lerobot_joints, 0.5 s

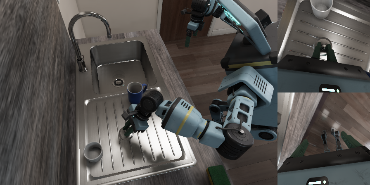R joints 143 1 -68 82 -73 114 -91, 430 46 1072, 0 0 -100, 0 -100 0, 110. L joints 61 106 -21 97 -100 75 -126, 446 682 973, 34 41 -85, 77 -63 0, 19. Torso joints 298. Camera 198 963 1714, 34 -52 -78, -84 -54 0
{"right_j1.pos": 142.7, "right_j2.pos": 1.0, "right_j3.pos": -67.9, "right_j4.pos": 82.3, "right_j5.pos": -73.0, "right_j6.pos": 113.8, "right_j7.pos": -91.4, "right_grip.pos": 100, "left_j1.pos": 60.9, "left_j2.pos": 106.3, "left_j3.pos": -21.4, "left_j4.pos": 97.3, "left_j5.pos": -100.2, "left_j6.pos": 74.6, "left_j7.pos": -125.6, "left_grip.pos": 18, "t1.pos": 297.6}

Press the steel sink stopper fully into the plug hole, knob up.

{"right_j1.pos": 142.7, "right_j2.pos": 1.0, "right_j3.pos": -67.9, "right_j4.pos": 82.3, "right_j5.pos": -73.0, "right_j6.pos": 113.8, "right_j7.pos": -91.4, "right_grip.pos": 100, "left_j1.pos": 67.6, "left_j2.pos": 107.2, "left_j3.pos": -25.2, "left_j4.pos": 98.2, "left_j5.pos": -93.4, "left_j6.pos": 66.7, "left_j7.pos": -146.0, "left_grip.pos": 0, "t1.pos": 297.6}
